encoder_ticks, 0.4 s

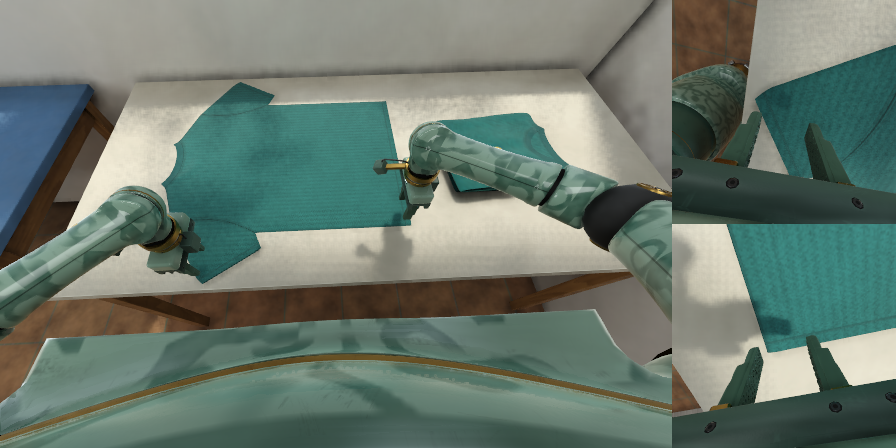R joints 53 35 -73 89 88 -98 -10, 452 -198 858, -1 0 -100, 100 0 -1, 48. L joints 15 55 -39 116 80 -104 -14, 330 304 863, 1 0 -100, 100 0 1, 48. Torso joints 416. Base. Camera 105 -3 1434, 46 -2 -89, -5 -100 0
2649,2451,1221,3055,3044,935,1937,48,2223,2668,1602,3370,2963,864,1892,48,416,0,0,2048

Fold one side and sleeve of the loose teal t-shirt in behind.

2657,2456,1218,3064,3051,930,1945,48,2250,2689,1570,3378,2971,882,1902,48,408,0,0,2048
